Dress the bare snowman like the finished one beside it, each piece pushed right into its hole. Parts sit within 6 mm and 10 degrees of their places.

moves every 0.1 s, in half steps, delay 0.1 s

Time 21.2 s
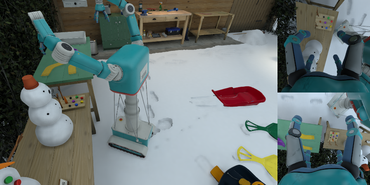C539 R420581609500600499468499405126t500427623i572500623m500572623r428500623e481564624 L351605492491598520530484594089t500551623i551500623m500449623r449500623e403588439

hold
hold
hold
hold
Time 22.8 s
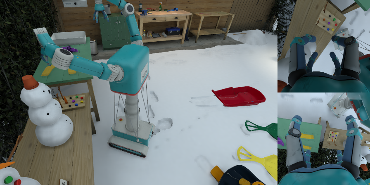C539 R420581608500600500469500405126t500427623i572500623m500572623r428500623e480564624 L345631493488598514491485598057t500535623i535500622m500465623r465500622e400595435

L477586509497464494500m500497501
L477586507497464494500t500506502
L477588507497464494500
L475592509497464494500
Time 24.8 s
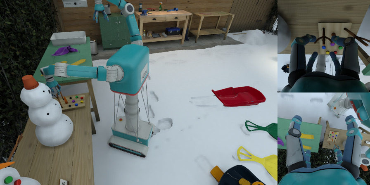C539 R420581608500600500469500405126t500427623i572500623m500572623r428500623e480564624 L324709498502600497412503548052t500532623i532500623m500467623r467500623e379630461

L502552498t500495500i495500500m500505500r506500500
L502552498t500495500i495500500m500505500r505500500
L502552498t500495500i495500500r506500500
L502546498t500495500i495500500m500505500r506500500
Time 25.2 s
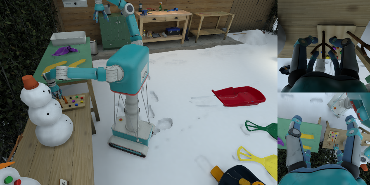C539 R420581608500600500469500405126t500427623i572500623m500572623r428500623e480564624 L324720498501600497412503547040t500526623i527500623m500473623r474500623e378637463

L502538498t500495500i495500500m500505500r506500500
L502520498t500495500i494500500r506500500
Lt500495500i494500500m500505500r506500500
L502498500t500495500i494500500m500505500r506500500
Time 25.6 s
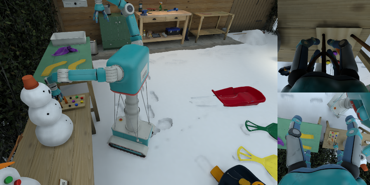C539 R420581608500600500469500405126t500427623i572500623m500572623r428500623e480564624 L324728498501600497412502547029t500520623i521500623m500478623r480500624e378641464

Lt500495500i494500500m500505500r506500500
Lt500495500i494500500m500505500r506500500
L500496500t500495500i494500500m500505500r506500500
Lt500495500i494500499m500505500r506500499
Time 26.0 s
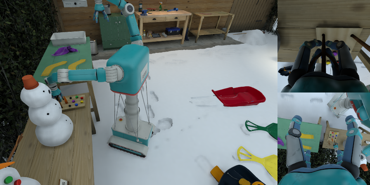C539 R420581608500600500469500405126t500427623i572500623m500572623r428500623e480564624 L324728498501600497412502547017t500514623i514500624m500483623r487500624e378641464

Lt500495500i494500499m500505500r507500499
Lt500495500m500505500r504500500
Lt500498500i499500500m500505500r501500500
Lt500493496i489500494m500510495r512500493
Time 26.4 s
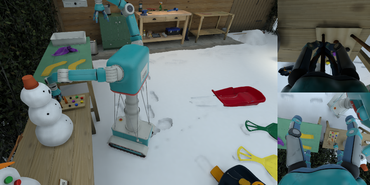C539 R420581608500600500469500405126t500427623i572500623m500572623r428500623e480564624 L324728498501600497412502547008t500509624i511500624m500487624r490500624e378641464

Lt500481487i472500480m500526481r529500479
L502492500t500472476i461500463m500537465r539500462
L502474500t500471475i460500459m500538461r540500458
L502452500t500473476i461500460m500539461r539500459e500462496
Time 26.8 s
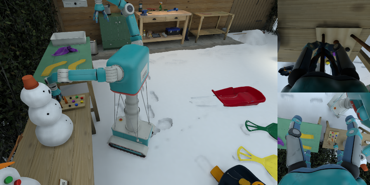C539 R420581608500600500469500405126t500427623i572500623m500572623r428500623e480564624 L324727498501600497412502547004t500506622i509500623m500489623r492500623e378640464

L504438502502498500500t500474477e501452492
L512432503504494500500i462500461e503452475
L538436500512490499500e510446447
L566442495520486496500e522434423
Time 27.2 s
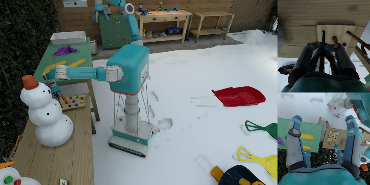C539 R420581608500600499469500405126t500427623i572500623m500572623r428500623e480564624 L325716498501600498411502546003t500506622i509500622m500489623r492500623e379632461

L589452488526482495500e532440404
L601464485528480495500
L604474480529480493500
L604480476529478491500
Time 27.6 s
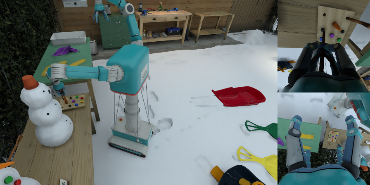C539 R420581608500600500469500405126t500427623i572500623m500572623r428500623e480564624 L345705496503598519405497532003t500506622i509500622m500489623r492500623e388618436

L600484473529478491500
L593486470529480489500
L585488466529480487500
L579488465527478485500
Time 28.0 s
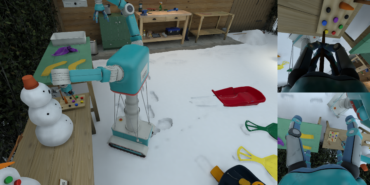C539 R420581608500600499469500405126t500427623i572500623m500572623r428500623e480564624 L366702491505591540401498516003t500506622i509500622m500489623r492500623e402618416

L572488464526478483500t500474478i462499461m500539460r539499459
L566488462526478481500
L560488459524478481500
L556488460524480481500
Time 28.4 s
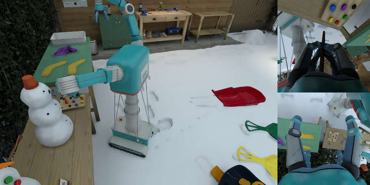C539 R420581608500600499469500405126t500427623i572500623m500572623r428500623e480564624 L379700484507582556400508501003t500506622i509500622m500489623r492500623e414619405

L554488458524480481500
L548488459522478479500
L544488457522478477500
L542486457522480477500
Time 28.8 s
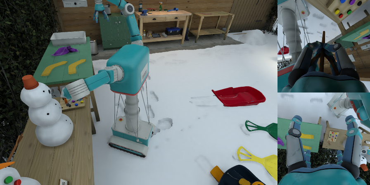C539 R420581608500600500469500405126t500427623i572500623m500572623r428500623e480564624 L392698475507569572404525486003t500506622i509500622m500489623r492500623e434619396

L537486456522480477500t500475479i462499461r539499459
L533486454520478478500i462499461m500539459r539499459e559502487
L531486454520478478500i462499461r539499459e557504490
L527484455520478478500i462499461r539499459e548498495
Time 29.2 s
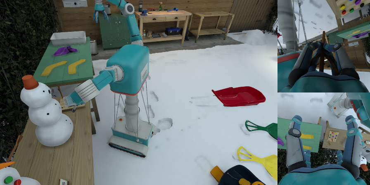C539 R420581608500600499469500405126t500427623i572500623m500572623r428500623e480564624 L398695467505557582411541478003t500506622i509500622m500489623r492500623e444619394

L525484453519478476500i462499461r539499459e538490498
L523484451517480476500i462499461r539499459
L521482451517480476500i462498462r539499459
L517482452517478474500i462498462r539499459e521486504
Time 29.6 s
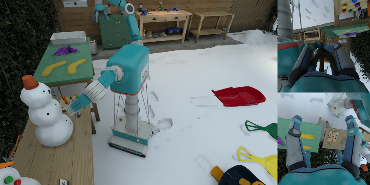C539 R420581608500600500469500405126t500427623i572500623m500572623r428500623e480564624 L404692457500544590424559471003t500506622i509500622m500489623r492500623e453617393

L515482450517478474500t500475480i462498462r539498459
L513482450515478476500i462498462r539498459e511484505
L510480449515476476500i462498462r539498459e509484505
L508480447515476474500i462498462r539498459e507486505
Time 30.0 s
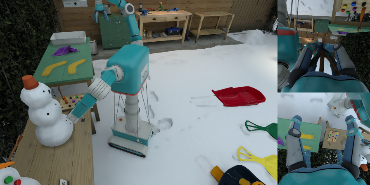C539 R420581608500600500469500405126t500427623i572500623m500572623r428500623e480564624 L407688446492533594442575469003t500506622i509500622m500489623r492500623e457614394

L506478447515476474500i462498462r539498459e501486506
L502478447513478476500i462498462r539498459e501484506
L500476446513478476500i462498462m500539458r539498459
L498476444513476474500i462498462r539498459
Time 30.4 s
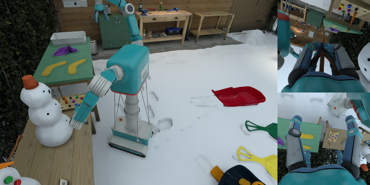C539 R420581608500600500469500405126t500427623i572500623m500572623r428500623e480564624 L408684434480525595463587469003t500506622i509500622m500489623r492500623e459611395

L496474442513474474500i462498462r539498459
L493472440511474475500i462498462r539498459e501486506
L491472439509474475500i462498462r539498459e495484509
L487472437509474475500i462498462r539498459
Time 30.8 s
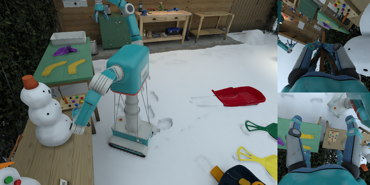C539 R420581608500600500469500405126t500427623i572500623m500572623r428500623e480564624 L406679422467521592486595473003t500506622i509500622m500489623r492500623e460608396

L483470435510474477500i462498462r539498459
L481466434508472477500i462498462r539498459
L476466430506472477500i462498462r539498459
L470464427504472477500i462498462r539498459
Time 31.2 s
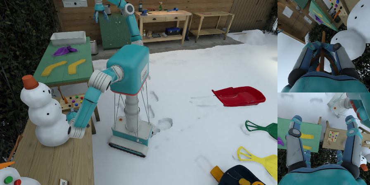C539 R420581608500600500469500405126t500427623i572500623m500572623r428500623e480564624 L403672407453523585508597479003t500506622i509500622m500489623r492500623e460606398

L461462424501470476500i462498462r539498459
L457460424502470478500i462498462r539498459
L456462430500472480500t500476481i462498462r539498459
L457468442498474482500i462498462r539498459
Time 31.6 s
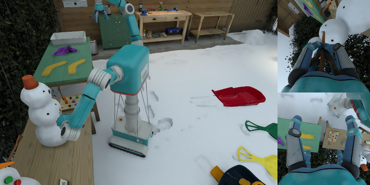C539 R420581608500600500469500405126t500427623i572500623m500572623r428500623e480564624 L393664389439532573531594485003t500506622i509500622m500489623r492500623e457603399

L468482465501480488500i462498462m500539457r539498459
L482492486503486494500i462498462r539498459
L494496497i462498462r539498459
Li462498462r539498459
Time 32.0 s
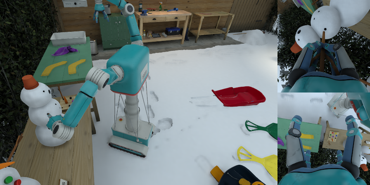C539 R420581608500600500469500405126t500427623i572500623m500572623r428500623e480564624 L387661382433536565541591491003t500506622i509500622m500489623r492500623e456603399

Li462498462r539498459
Li462497462r539498459
Li462497462r539498459
Li462497462r539498459
L500500500i462497462r539498459
Li462497462r539498459
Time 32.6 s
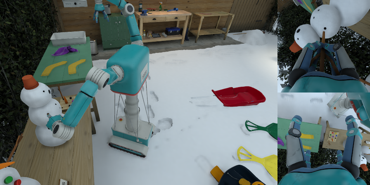C539 R420581608500600500469500405126t500427623i572500623m500572623r428500623e480564624 L387661382433536565540591491003t500506622i509500622m500489623r492500623e456603399

Li462497462r539498459
L502498500i462497462r539498459
Li462497462r539498459
Lt500476482i462497462r539497459
L498498502500498496500i462497462r539497459
L497500506501496492500i462497462r539497459
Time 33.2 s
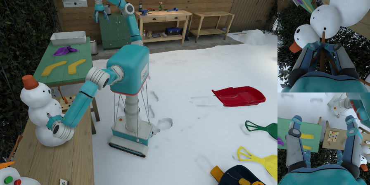C539 R420581608500600500469500405126t500427623i572500623m500572623r428500623e480564624 L387661382433537564541591491003t500506622i509500622m500489623r492500623e457602399

L495502511503496490500i462497462m500539456r539497458
L493502511505496489500i462497462r539497458
L491504511503496490500i462497462r539497458
L489506513501498494500i462497462r539497458
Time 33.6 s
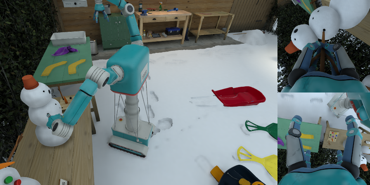C539 R420581608500600500469500405126t500427623i572500623m500572623r428500623e480564624 L385662385434541563549587494003t500506622i509500622m500489622r492500623e456601400

L487506513502498498500i462497462r539497458
L485506514i462497462r539497458
L487508513i462497462r539497458
L489508513i462497462r539497458
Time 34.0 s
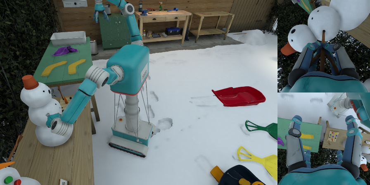C539 R420581608500600500469500405126t500427623i572500623m500572623r428500623e480564624 L383664387434541563550587496003t500506622i509500622m500489622r492500623e456601400

L491504509i462497462r539497458
Li462497462r539497458
Li462497462r539497459
Li462497462r539497459
Li462497462r539497459
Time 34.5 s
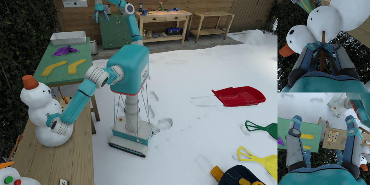C539 R420581608500600500469500405126t500427623i572500623m500572623r428500623e480564624 L382665388434541563550587496003t500506622i509500622m500489622r492500623e455601400

L493502509t500477482i462497462r539497459
L484510518i462497462r539497459
L475516527i462497462r539497459
L468518534i462497462r539497459
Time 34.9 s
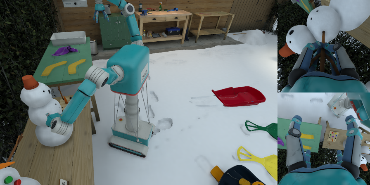C539 R421581608500600500469500405126t500427623i572500623m500572623r428500623e480564624 L381666389434541563549587495003t500506622i509500622m500489622r492500623e455601400

L468518534i462497462r539497459
L469518532i462497462r539497459
L477514525i462497463r539497459
Li462497463r539497459
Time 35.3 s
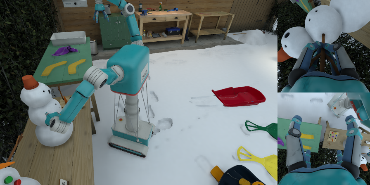C539 R421581608500600500469500405126t500427623i572500623m500572623r428500623e480564624 L376669394434541563550587495003t500506622i509500622m500489622r493500623e453602399

Lt500473477i462500462m500538464r539500460
hold
Lt500474478i463500464m500537466r538500462
L491502511t500487491i479500486m500522486r522500485e502506496
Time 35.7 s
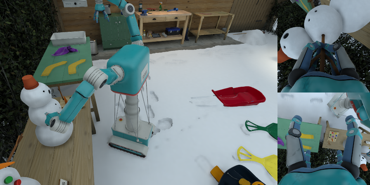C539 R421581608500600500469500405126t500427623i572500623m500572623r428500623e480564624 L376669394434541562549587495003t500505621i508500622m500489622r493500623e453602399

L498498504t500501500i499500500m500501500r500500501e506504495
L500498502t500502500i501500500m500499500r499500500
L500498502t500503500i502500499m500498499r498500499
Lt500503500i503500499m500498499r497500499
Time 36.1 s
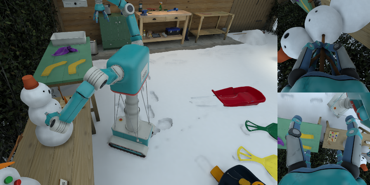C539 R420581608500600500469500405126t500427623i572500623m500572623r428500623e480564624 L376669394434541563550587496008t500508622i510500623m500487623r491500624e454603399

Lt500510501i509500500m500492500r490500499
L509492491t500518501i517500500m500482500r479500499
L524484477t500522501i521500501m500479501r477500500
L536476464m500486501r483500501
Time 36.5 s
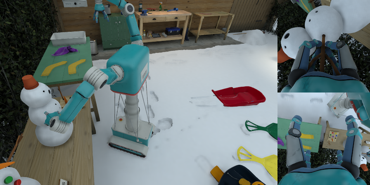C539 R420581608500600500469500405126t500427623i572500623m500572623r428500623e480564624 L376669394434541563550587496025t500518623i518500622m500479623r482500622e454603399

L544470459t500509500
L546468457m500498500r497500500
L548470457
L549468452502502500500
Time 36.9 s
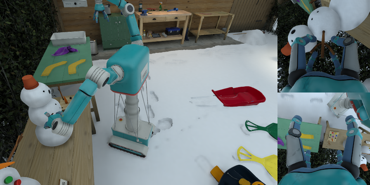C539 R420581608500600500469500405126t500427623i572500623m500572623r428500623e480564624 L386663385434541563549587495055t500534623i534500623m500465623r466500623e457601400

L549466450504506500500
L544468457502504500500
L536474466498498500500
L524482479496496500500
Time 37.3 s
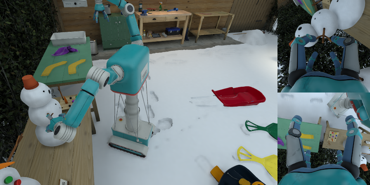C539 R420581608500600500469500405126t500427623i572500623m500572623r428500623e480564624 L395657376436540565550587496056t500534623i534500623m500465623r465500623e457602399

L511490491
hold
hold
hold
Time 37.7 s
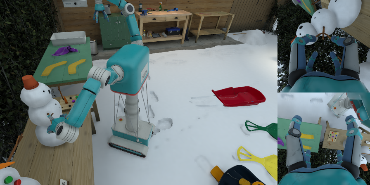C539 R420581608500600500469500405126t500427623i572500623m500572623r428500623e480564624 L398655373434541563550587495056t500534623i534500623m500465623r465500623e458601400

L500498500
hold
hold
L500498500
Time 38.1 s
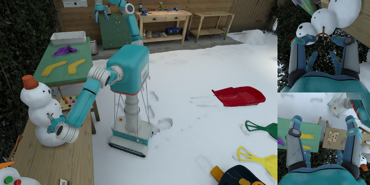C539 R420581608500600500469500405126t500427623i572500623m500572623r428500623e480564624 L398655373434541563550587495056t500534623i534500623m500465623r465500623e458601400

hold
hold
B499500501
L500498500 B493500508
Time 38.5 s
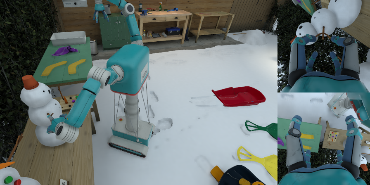C539 R420581608500600500469500405126t500427623i572500623m500572623r428500623e480564624 L398655373434541563550587495056t500534623i534500623m500465623r465500623e458601400

B482500522
L509496495 B470499538
R513494494 B460499551
R506496495 B451500562
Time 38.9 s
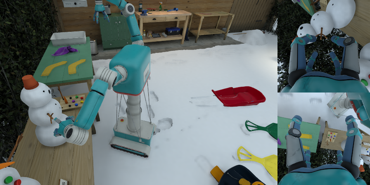C539 R424581601500600500475500403126t500427623i572500623m500572623r428500623e484564620 L419655365430542558550587498056t500534623i534500623m500465623r465500623e481601395

L500500500 B445500573
L504500500500498500500 B440499584
L506496499 B440500588
B441501590
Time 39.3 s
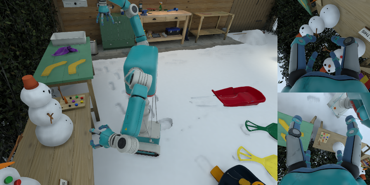C539 R435581587500600500489500401126t500427623i572500623m500572623r428500623e491564615 L464655352422541548550587506056t500534623i534500623m500465623r465500623e516601392

L498498498 B446500591
B452499583
B461500572
L496498502 B472500556
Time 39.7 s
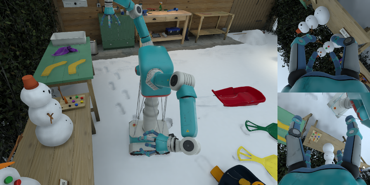C539 R450581568500600500510500400126t500427623i572500623m500572623r428500623e498564606 L526655344414541530547587516056t500534623i534500623m500465623r465500623e572601394

L492500501 B483500538
B494499522
R496498504 L494498501 B502499518
B508499524
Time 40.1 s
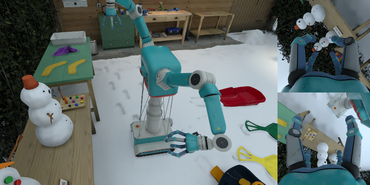C539 R452581560500600500518500402126t500427623i572500623m500572623r428500623e495564602 L546655343412541523546587520056t500534623i534500623m500465623r465500623e586601396

B513499534
B518500544
R498500498 B522501553
B525501559
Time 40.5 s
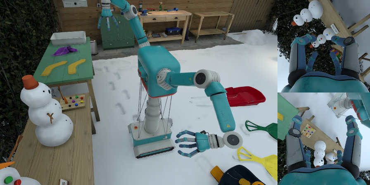C539 R442581547500600500530500404126t500427623i572500623m500572623r428500623e479564593 L561655343410541513543587525056t500534623i534500623m500465623r465500623e595601400

L502498500 B528502565
B531503568
B532504570
R500498496 B532505570
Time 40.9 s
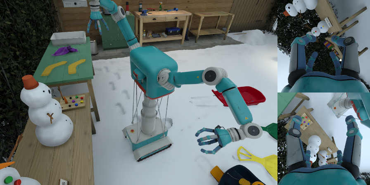C539 R427581520500600500549500413126t500427623i572500623m500572623r428500623e453564573 L587655346409541493537587534056t500534623i534500623m500465623r465500623e609601410

B531506568
B530508559
B528509551
R500498500 B526510546
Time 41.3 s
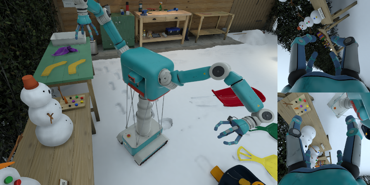C539 R418581489500600500569500427126t500427623i572500623m500572623r428500623e431564546 L615655358413541472528587541056t500534623i534500623m500465623r465500623e620601425

B523511537
L500498500 B521512527
L498498498 B517513516
R500498502 L496498498 B512514505
